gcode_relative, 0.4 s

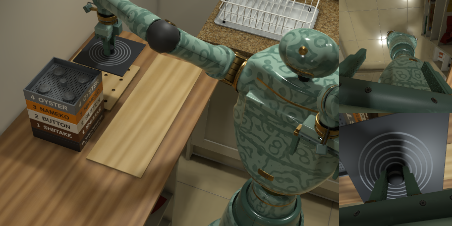R 221 -637 274, -1 0 -100, -95 -30 1, 29. L 308 162 377, 0 0 -100, 0 -100 0, 110. Base. Camera 1183 330 1327, -57 -41 -71, -62 78 5

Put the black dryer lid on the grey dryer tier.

T1 G91 G1 X95.7 Y-21.8 Z6.9 A0.0 B0.0 C0.0 S19.9
